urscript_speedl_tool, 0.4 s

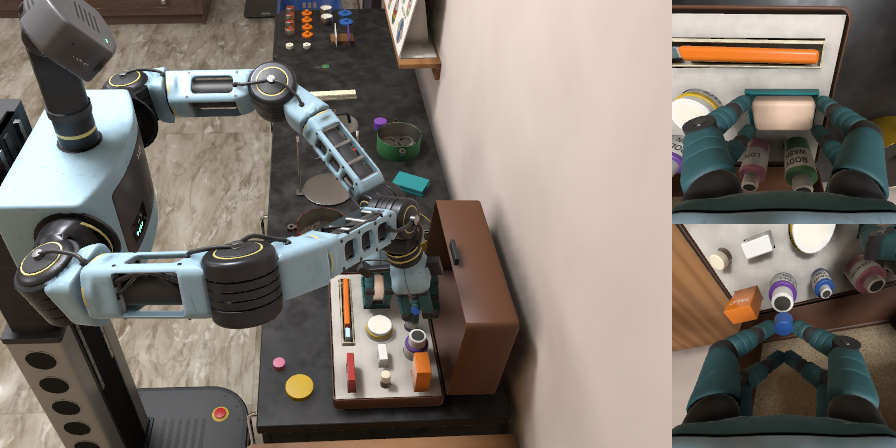R 161 864 715, 32 94 -9, 21 2 98, 12, tips 19 -15 130, 19 14 130, -19 6 127, -19 -6 127. L 85 960 863, 0 100 1, -4 -1 100, 66, tips 19 40 131, 19 -42 132, -19 -41 131, -19 41 132. Base. Camera 1013, 0 68 74, 100 0 0

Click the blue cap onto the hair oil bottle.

speedl(in_tool([0.000, 0.000, 0.000, 0.00, 0.00, 0.00]), a=5) # right
rq_move(255) # right
set_thumb([0.000, 0.000, 0.000]) # right
set_index([0.000, 0.000, 0.000]) # right
set_middle([0.000, 0.000, 0.000]) # right
set_ring([0.000, 0.000, 0.000]) # right
speedl(in_tool([0.002, -0.006, 0.002, 0.02, 0.00, 0.00]), a=5) # left
rq_move(139) # left
set_thumb([0.000, 0.000, 0.000]) # left
set_index([0.000, 0.000, 0.000]) # left
set_middle([0.000, 0.000, 0.000]) # left
set_ring([0.000, 0.000, 0.000]) # left
set_base([0.000, 0.000, 0.000])
